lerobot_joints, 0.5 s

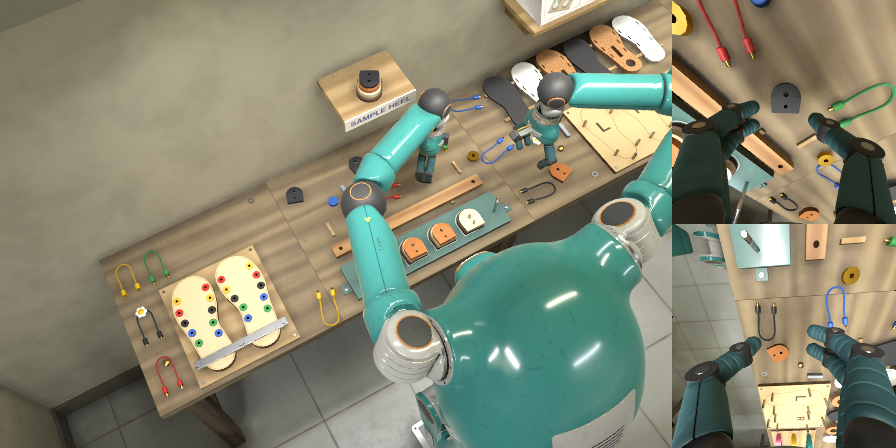R joints 76 92 -49 128 98 -89 57, 380 -300 143, 0 -1 -100, 100 0 0, 50, tips 0 -34 145, 12 33 147, -12 33 146. L joints 103 11 -70 57 -98 90 23, 519 -104 59, -2 1 -100, 73 -68 -2, 54, tips 0 36 146, 12 -35 147, -12 -36 147. Torso joints 435. Base. Camera -216 453 1475, 44 -17 -88, -46 -88 -6
{"right_j1.pos": 76.2, "right_j2.pos": 91.8, "right_j3.pos": -49.3, "right_j4.pos": 128.2, "right_j5.pos": 98.0, "right_j6.pos": -89.3, "right_j7.pos": 57.2, "right_grip.pos": 40, "right_thumb_x.pos": 0.0, "right_thumb_y.pos": -34.3, "right_thumb_z.pos": 145.5, "right_index_x.pos": 11.5, "right_index_y.pos": 33.3, "right_index_z.pos": 146.5, "right_middle_x.pos": -11.5, "right_middle_y.pos": 33.3, "right_middle_z.pos": 146.5, "left_j1.pos": 103.3, "left_j2.pos": 11.4, "left_j3.pos": -70.0, "left_j4.pos": 56.6, "left_j5.pos": -98.0, "left_j6.pos": 90.2, "left_j7.pos": 23.0, "left_grip.pos": 43, "left_thumb_x.pos": 0.0, "left_thumb_y.pos": 36.2, "left_thumb_z.pos": 145.5, "left_index_x.pos": 11.5, "left_index_y.pos": -34.7, "left_index_z.pos": 146.6, "left_middle_x.pos": -11.5, "left_middle_y.pos": -35.7, "left_middle_z.pos": 146.9, "t1.pos": 435.3, "forward.pos": 0.0, "left.pos": 0.0, "turn_left.pos": 0.0}

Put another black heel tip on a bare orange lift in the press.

{"right_j1.pos": 76.2, "right_j2.pos": 91.8, "right_j3.pos": -49.3, "right_j4.pos": 128.2, "right_j5.pos": 98.0, "right_j6.pos": -89.3, "right_j7.pos": 57.3, "right_grip.pos": 40, "right_thumb_x.pos": 0.0, "right_thumb_y.pos": -34.5, "right_thumb_z.pos": 145.5, "right_index_x.pos": 11.5, "right_index_y.pos": 33.7, "right_index_z.pos": 146.6, "right_middle_x.pos": -11.5, "right_middle_y.pos": 33.6, "right_middle_z.pos": 146.5, "left_j1.pos": 101.6, "left_j2.pos": 10.0, "left_j3.pos": -71.7, "left_j4.pos": 54.5, "left_j5.pos": -99.5, "left_j6.pos": 88.0, "left_j7.pos": 21.6, "left_grip.pos": 43, "left_thumb_x.pos": 0.0, "left_thumb_y.pos": 36.4, "left_thumb_z.pos": 145.5, "left_index_x.pos": 11.5, "left_index_y.pos": -34.9, "left_index_z.pos": 146.6, "left_middle_x.pos": -11.5, "left_middle_y.pos": -35.7, "left_middle_z.pos": 146.8, "t1.pos": 435.3, "forward.pos": 0.0, "left.pos": 0.2, "turn_left.pos": 0.0}
